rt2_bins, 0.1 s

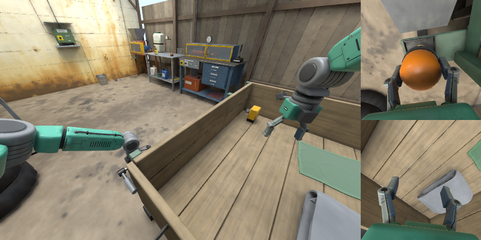R 456 -362 913, 0 0 -100, -17 -98 0, 90. L 532 241 585, 0 0 -100, -64 -77 0, 76. Base. Camera 132 1 1210, 82 1 -58, 1 -100 0

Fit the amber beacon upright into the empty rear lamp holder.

0 128 128 128 128 128 128 57 128 128 120 128 128 128 106 128 128 128
